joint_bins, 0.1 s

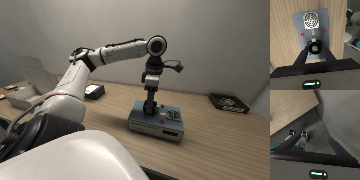R joints -15 142 39 82 -41 105 -155, 397 -314 306, 0 0 -100, 0 -100 0, 128. L joints 125 65 -103 114 111 -101 -2, 377 305 117, 0 0 -100, -78 -62 0, 59. Torso joints 206. Base. Head 54 30. Camera 123 74 400, 50 70 -50, 81 -58 0

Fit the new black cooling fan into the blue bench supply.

128 128 128 128 128 128 128 255 126 129 127 130 126 130 128 106 128 128 128 128 128 128
